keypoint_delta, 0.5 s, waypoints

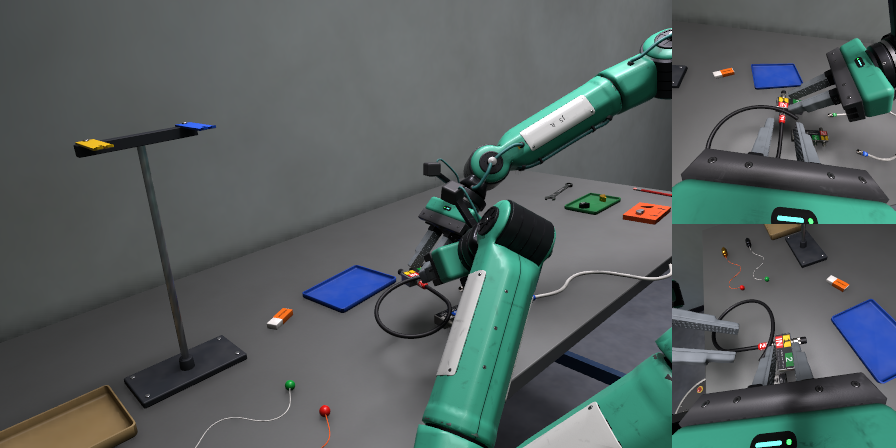R 117 387 841, -62 70 -34, -48 0 87, 24. L 130 367 767, -34 56 75, 91 -1 42, 30. Camera 1351, -3 33 94, 100 9 0

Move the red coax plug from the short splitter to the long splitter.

R505498501481500530507500490 L496507515500503498500501498
